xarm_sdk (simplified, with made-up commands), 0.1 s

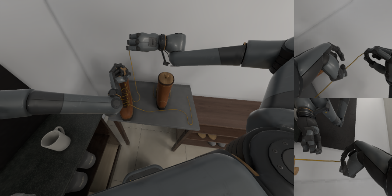R 609 -67 439, 70 69 -20, -59 71 39, 0, tips 17 38 108, 24 51 110, 6 44 65, -13 42 58. L 590 -38 337, 50 -84 21, -81 -54 -23, 3, tips 17 -33 107, 25 -61 109, 6 -44 75, -13 -40 67. Base. Camera 125 -21 630, 62 -17 -76, -27 -96 0
right.set_servo_cartesian([608.7, -66.5, 439.1, 117.1, 63.9, 159.4])
right.set_gripper_position(0)
right.move_thumb(17.4, 38.1, 108.2)
right.move_index(24.3, 51.2, 109.5)
right.move_middle(5.6, 44.0, 65.4)
right.move_ring(-13.4, 42.0, 58.1)
left.set_servo_cartesian([589.6, -37.7, 337.4, -48.5, -71.8, 170.9])
left.set_gripper_position(25)
left.move_thumb(17.1, -32.9, 107.3)
left.move_index(25.2, -60.7, 108.8)
left.move_middle(5.6, -43.8, 74.8)
left.move_ring(-13.1, -40.3, 66.8)
base.move(0.0, 0.0, 0.0)

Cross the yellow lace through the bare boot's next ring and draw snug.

right.set_servo_cartesian([608.7, -66.6, 439.3, 117.2, 63.9, 159.5])
right.move_thumb(18.3, 43.8, 105.1)
right.move_index(24.3, 45.9, 106.4)
right.move_middle(5.6, 44.0, 65.8)
right.move_ring(-13.2, 41.3, 58.7)
left.set_servo_cartesian([589.6, -37.7, 337.3, -48.6, -71.7, 170.8])
left.set_gripper_position(29)
left.move_thumb(17.1, -33.0, 107.3)
left.move_index(25.6, -60.2, 108.5)
left.move_middle(5.6, -43.8, 74.9)
left.move_ring(-13.4, -40.7, 67.0)
